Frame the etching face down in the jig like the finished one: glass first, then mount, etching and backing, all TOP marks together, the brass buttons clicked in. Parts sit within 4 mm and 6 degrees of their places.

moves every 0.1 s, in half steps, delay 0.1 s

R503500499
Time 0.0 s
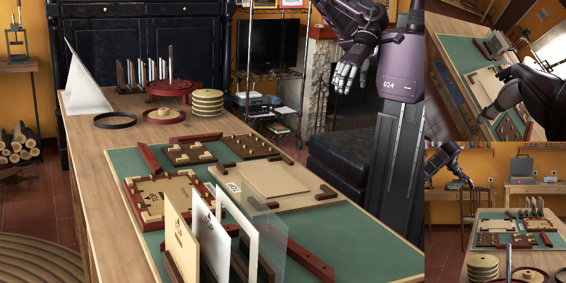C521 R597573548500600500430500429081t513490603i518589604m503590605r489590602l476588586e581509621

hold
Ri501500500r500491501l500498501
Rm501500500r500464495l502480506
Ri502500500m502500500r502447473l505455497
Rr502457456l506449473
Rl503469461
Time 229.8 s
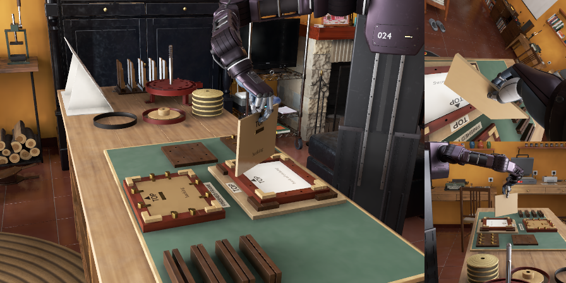C521 R535588525499600499590500457001t513533605i520547605m506547605r491536547l482535543e519529596

R561516537502452501500
R554516532500462500500
R544514526500472500500
R535512521500476500500
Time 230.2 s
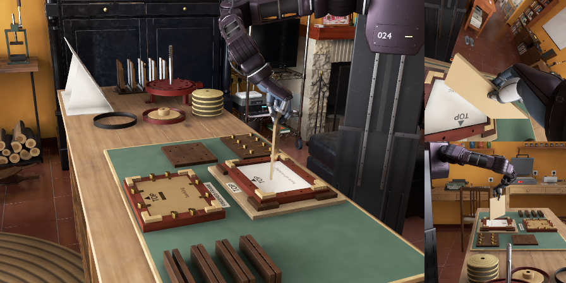C521 R546592532499600499599501487001t513533605i520547605m506547605r491536547l482535543e519531596

R528510516500482500500
R521508512501488498500
R518506509503492499500
R512506507502492501500
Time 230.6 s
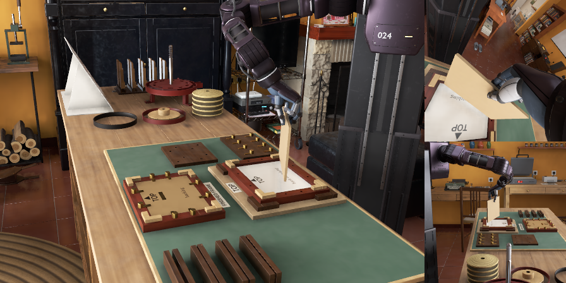C521 R551594535500600500600500498001t513533605i520547605m506547605r491536547l482535543e519532595

R511506506
R509504503500496500500t500516494
R506502502
R504500501500498500500
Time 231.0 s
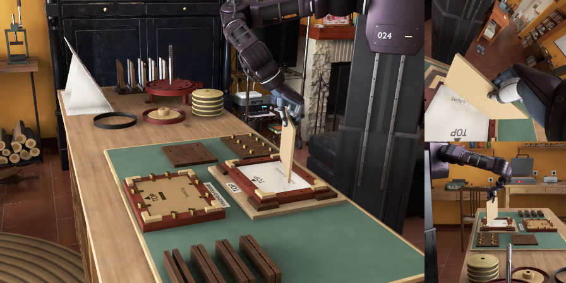C521 R553595536500600500600500502001t513533605i520547605m506547605r491536547l482535543e519532595

hold
hold
hold
hold
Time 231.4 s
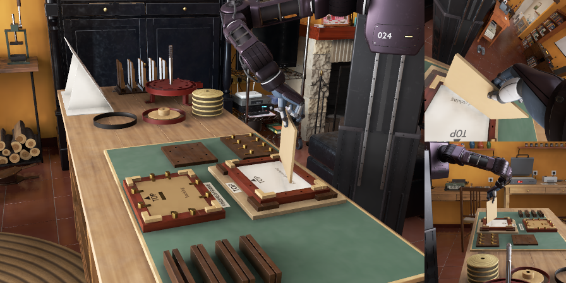C521 R553595536500600500600500502001t513533605i520547605m506547605r491536547l482535543e519533595

R501500498
hold
hold
hold
R502510501500496500500
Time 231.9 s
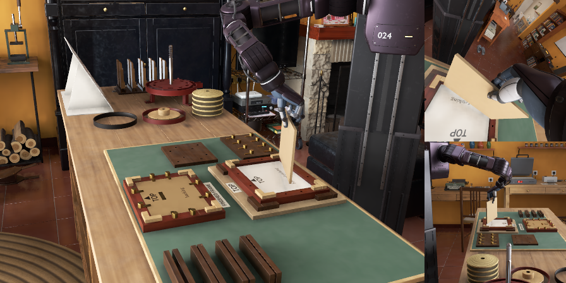C521 R553595536500600500600500502001t513533605i520547605m506547605r491536547l482535543e519533594

R501520503498492499500
R503524503
R504518501
R508510501500494500500
